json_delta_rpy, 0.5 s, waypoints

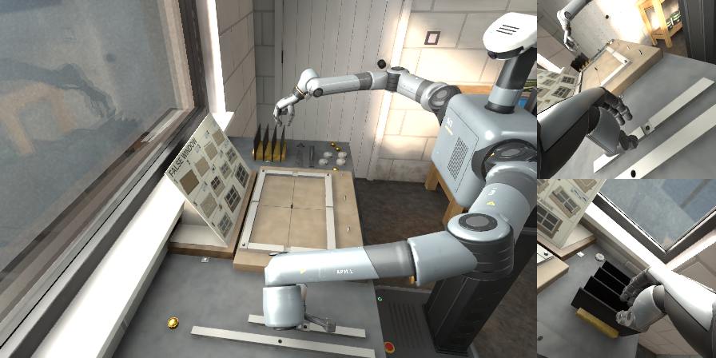R 662 -436 129, 1 1 -100, 100 -1 1, 19, tips 17 29 124, 25 64 125, 6 64 124, -13 40 67. L 554 421 9, 0 -2 -100, 7 100 -2, 29, tips 17 -24 123, 26 -69 125, 6 -69 125, -15 -70 121. Base. Camera 557 859 718, 11 -81 -57, -99 -13 -1

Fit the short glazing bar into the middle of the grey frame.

{"right": {"position": {"x": -0.1, "y": -0.2, "z": 0.0}, "thumb": {"thumb_x": 0.0, "thumb_y": 0.1, "thumb_z": 0.0}, "index": {"index_x": -0.2, "index_y": -0.8, "index_z": -0.5}, "middle": {"middle_x": 0.0, "middle_y": -0.4, "middle_z": -0.3}, "ring": {"ring_x": 0.0, "ring_y": -0.2, "ring_z": 0.2}}, "left": {"position": {"x": -0.8, "y": 2.8, "z": -29.3}, "rotation": {"roll": 0.0, "pitch": 0.0, "yaw": 0.5}, "thumb": {"thumb_x": -0.1, "thumb_y": 0.5, "thumb_z": 0.0}, "index": {"index_x": 0.1, "index_y": -0.2, "index_z": 0.0}, "middle": {"middle_x": 0.0, "middle_y": 0.1, "middle_z": -0.5}, "ring": {"ring_x": -0.2, "ring_y": 0.1, "ring_z": 0.0}}}
